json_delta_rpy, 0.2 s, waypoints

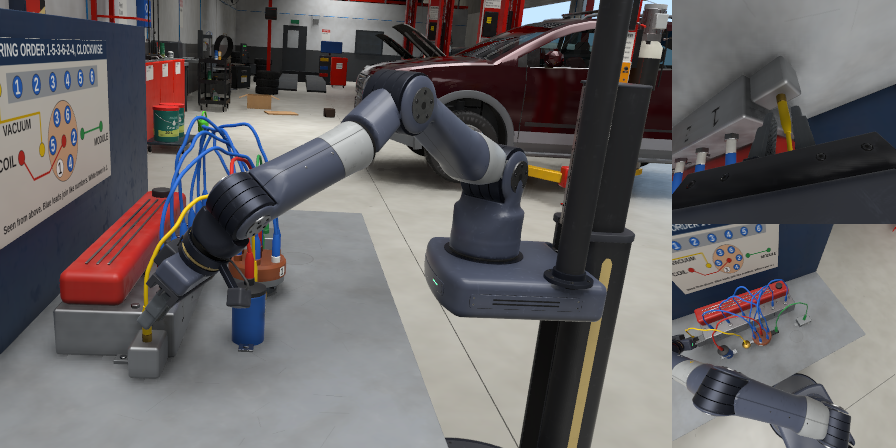R 655 401 913, 56 -21 -80, 34 94 -1, 21. Base. Camera 456 1227 1293, -6 -96 -27, -100 5 6

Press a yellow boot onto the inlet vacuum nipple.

{"arm": {"position": {"x": -15.3, "y": 4.5, "z": 19.5}}, "base": {"forward": 0.1, "left": 0.0, "turn_left": 0.0}}
